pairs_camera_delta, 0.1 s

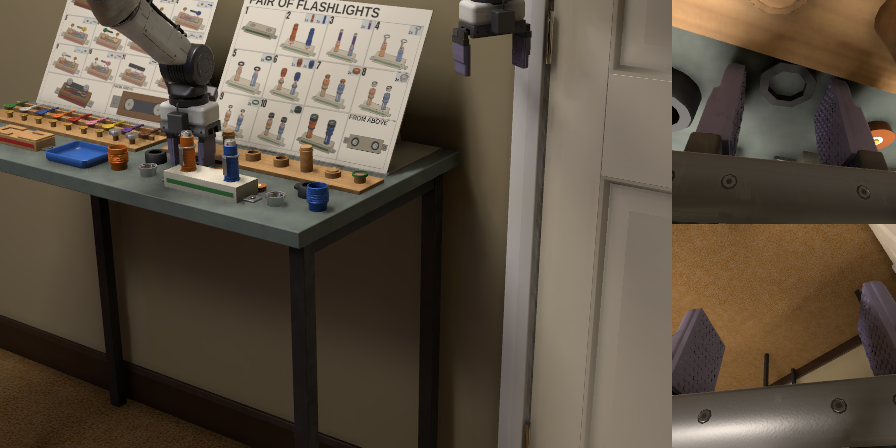R 254 -263 1800, 4 93 37, 94 -17 31, 94. L -258 -118 1983, 1 94 35, 90 15 -42, 49. Base. Camera 609, -1 -93 -36

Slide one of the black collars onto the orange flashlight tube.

L: position x=+0 y=+0 z=+0 grip=-38 | base forward=+0 left=+0 turn_left=+0.0
